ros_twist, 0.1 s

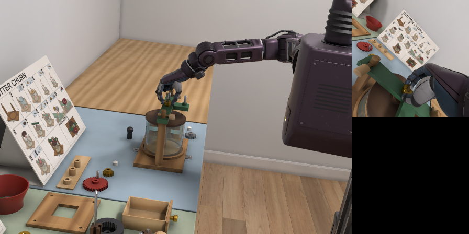R 490 -370 195, 6 -2 -100, 99 15 6, 19, tips 12 22 104, 20 53 105, 5 54 106, -8 36 47, -18 36 43. Base. Camera 157 967 710, 20 -90 -38, -96 -26 10

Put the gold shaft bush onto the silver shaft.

twist: {linear: {x: 0.001, y: 0.000, z: -0.006}, angular: {x: 0.00, y: 0.00, z: 0.00}}
gripper: {position: 0.004}
thumb: {thumb_x: 0.000, thumb_y: 0.000, thumb_z: 0.000}
index: {index_x: 0.000, index_y: 0.000, index_z: 0.000}
middle: {middle_x: 0.000, middle_y: 0.000, middle_z: 0.000}
ring: {ring_x: 0.000, ring_y: 0.000, ring_z: 0.000}
little: {little_x: 0.000, little_y: 0.000, little_z: 0.000}
cmd_vel: {linear: {x: 0.000, y: 0.000}, angular: {z: 0.00}}
